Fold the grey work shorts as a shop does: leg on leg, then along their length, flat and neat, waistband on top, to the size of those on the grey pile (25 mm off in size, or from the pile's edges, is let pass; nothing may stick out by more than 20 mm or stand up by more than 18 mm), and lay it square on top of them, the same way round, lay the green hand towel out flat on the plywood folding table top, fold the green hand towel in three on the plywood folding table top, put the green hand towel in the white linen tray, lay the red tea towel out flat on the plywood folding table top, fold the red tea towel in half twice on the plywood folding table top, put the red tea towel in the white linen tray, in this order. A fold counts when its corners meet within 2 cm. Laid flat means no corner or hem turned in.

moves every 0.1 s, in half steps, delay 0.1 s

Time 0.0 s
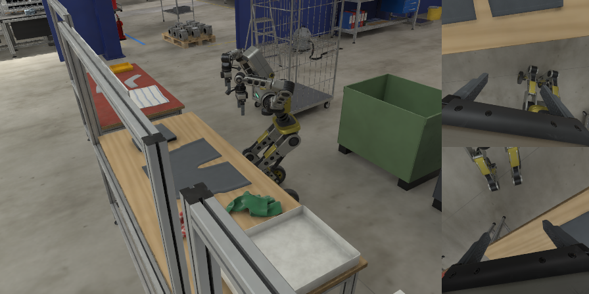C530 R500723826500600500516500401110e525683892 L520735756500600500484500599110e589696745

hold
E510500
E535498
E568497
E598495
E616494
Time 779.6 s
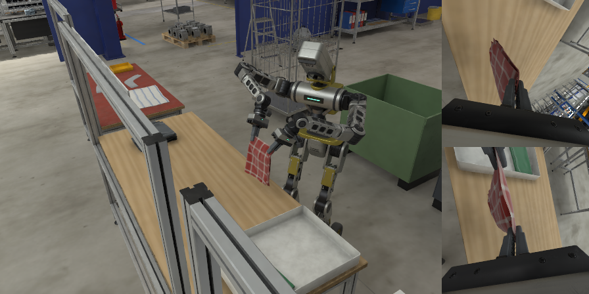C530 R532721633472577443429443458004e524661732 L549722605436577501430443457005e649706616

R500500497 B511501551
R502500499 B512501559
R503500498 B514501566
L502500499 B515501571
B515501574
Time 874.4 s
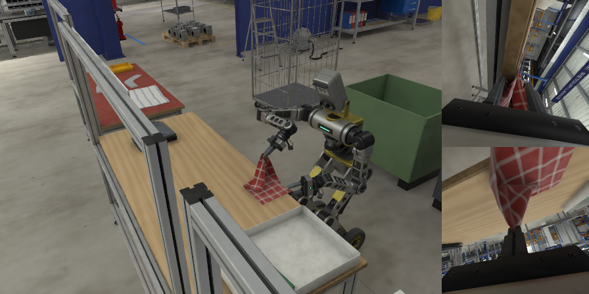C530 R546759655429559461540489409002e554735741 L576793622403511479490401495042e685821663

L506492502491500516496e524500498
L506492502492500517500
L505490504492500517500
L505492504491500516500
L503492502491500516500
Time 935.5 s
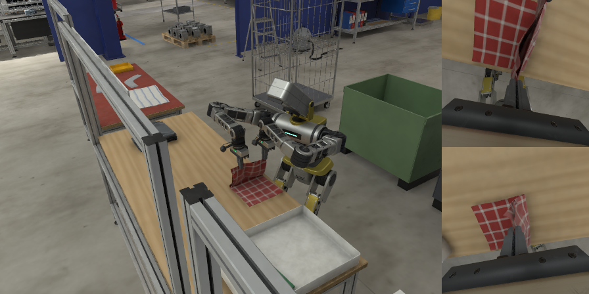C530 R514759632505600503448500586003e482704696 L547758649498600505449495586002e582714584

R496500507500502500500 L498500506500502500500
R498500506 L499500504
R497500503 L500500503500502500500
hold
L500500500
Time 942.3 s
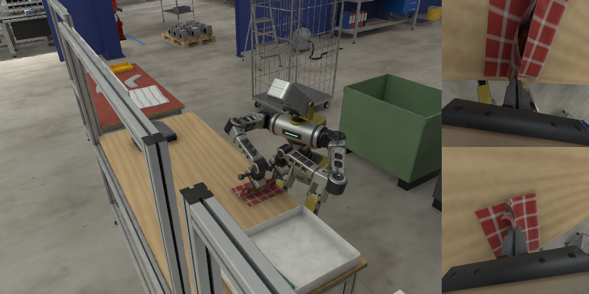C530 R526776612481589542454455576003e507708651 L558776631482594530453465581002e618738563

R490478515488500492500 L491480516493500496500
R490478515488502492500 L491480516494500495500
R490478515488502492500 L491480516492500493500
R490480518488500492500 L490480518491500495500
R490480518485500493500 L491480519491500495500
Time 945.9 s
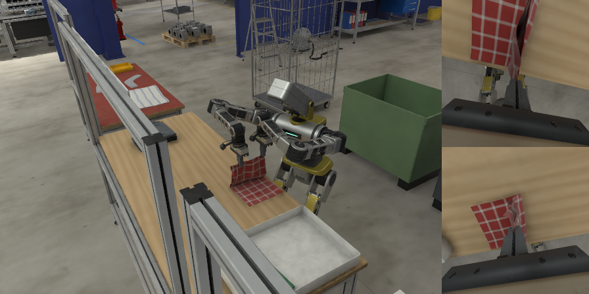C530 R514756633505600503450500587003e483700698 L545755654500600501450499587002e577712590

R500500500
L500500500
hold
hold
hold
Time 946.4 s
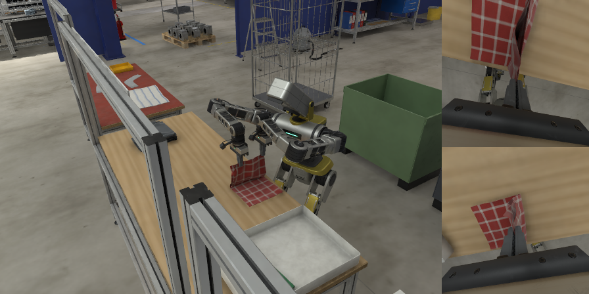C530 R514756633504600503450500587003e483700698 L545755655500600500450500587002e577712591

hold
hold
R505502491502500501500 L505504491502500501500
R509506484504500501500 L510510482503500503500
R511510481506500502500 L514512478506500502500
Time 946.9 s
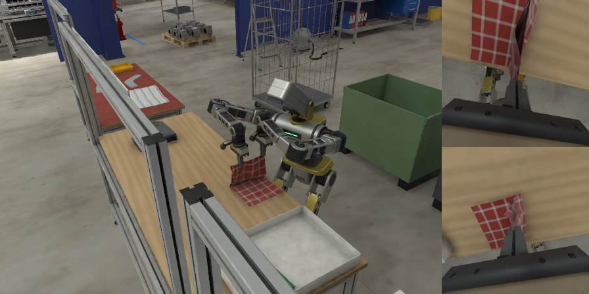C530 R515756632504600504450499587003e483699697 L546756653499600501450499587002e578712590

R511510481505500504500 L513514479506500502500
R510510482505500504500 L511514481506500502500
R510512482507500504500 L511514481506500502500
R510514482507500504500 L511516481506500502500
R510514482509498505500 L511516481507500504500
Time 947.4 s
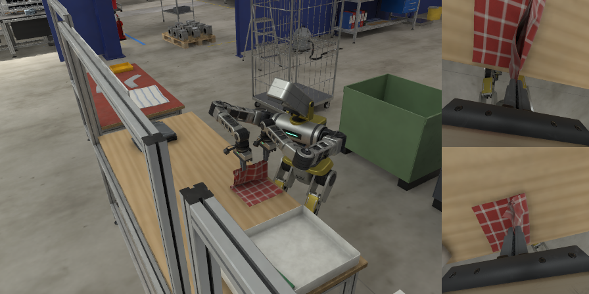C530 R518760627501599510450491586003e486699688 L549760648496600507450492586002e584717582

R509514484509498505500 L512516484507500504500
R509516484509500505500 L512518484506500502500
R509518484508500507500 L510518482506500502500
R509520484508500507500 L510518482507500504500
R507520482509500505500 L509518484506500505500
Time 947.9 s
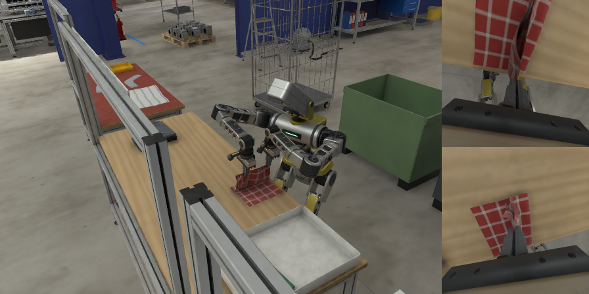C530 R520764623496598518450482585003e490699677 L552764643493599513451485586002e591722575

R509518484509498505500 L510520485507500504500
R509518484510498506500 L510518485507500504500
R509518484510500506500 L510518485507500504500
R507518485510500506500 L509518484507500504500
R507518485510500506500 L509518484509500505500
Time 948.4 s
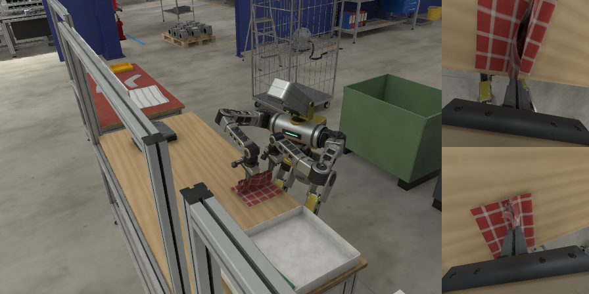C530 R523769618490596528451471582003e495701667 L554770638489597520451477584002e599729569

R509518484510498506500 L510518485509500505500
R509518484510498506500 L510518485509500505500
R507518485512500508500 L509520484507500504500
R507518485512500508500 L509520484507500504500e542516486
R509518487510498506500 L510518485509500505500
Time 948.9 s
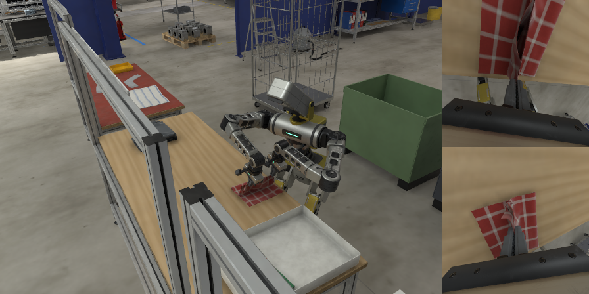C530 R525774614485592537453461579003e502705657 L557774634484595527452469582002e610735565

R509518484510498506500 L510518485509500505500
R509518484510500506500 L510518485507500504500
R509518484510500506500 L512518484507500504500
R509516484512498508500 L509518484507500504500
R509518484512498508500 L509518484507500504500
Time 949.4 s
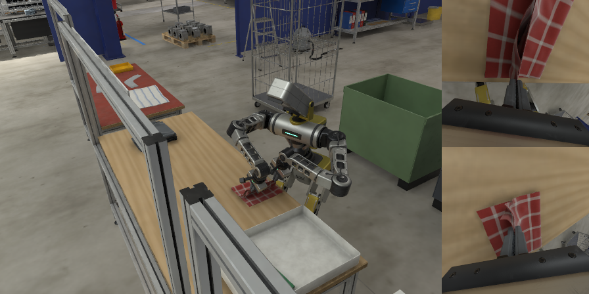C530 R527780610479586547455448573003e510711648 L560780629480591535454460579002e622740562

R509518484510498506500 L510516485509500505500
R507516485510500506500 L510514485507500504500
R506508490506500505500 L506510490504500501500
hold
L500500500500500500500
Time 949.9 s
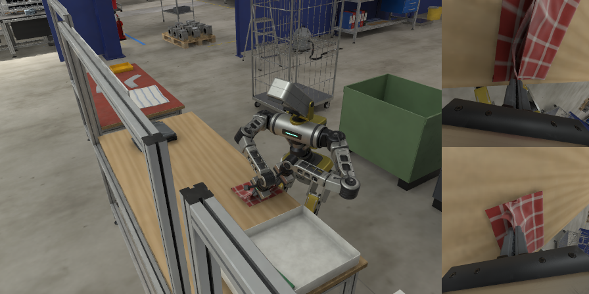C530 R530783606474580554458440568003e520717641 L562783626477589540455454577002e632744562

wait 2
R501500498 L502500501
R503502497502500501500 L503502500502502501500
R505506497504500501500 L504504498
R505506497506498502500 L504504498503500500500
R505504497 L504506498503500500500
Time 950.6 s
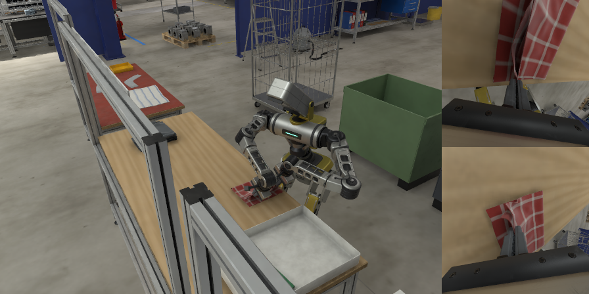C530 R530784606474579555458439567003e521718640 L562784626476588541456453577002e633744562

R504504495502500501500 L504506498503500503500
R505506494503500500500 L504504498
R505506494503500500500 L504504498
R505506497503500500500 L504506498502500501500
R505506497503500500500 L504506498
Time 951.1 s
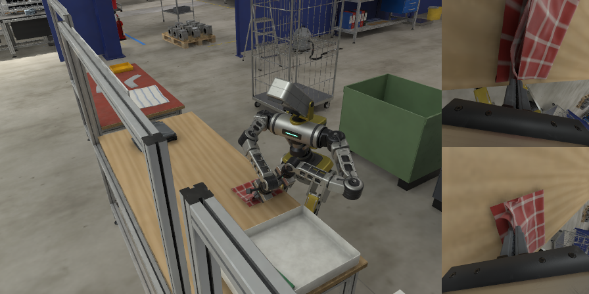C530 R532785604473577557458437565003e525721638 L563785625475587542457451576002e636745562

L504504498
hold
hold
hold
R498504499 L501506498501502498500
R500508497502500501500 L501510498
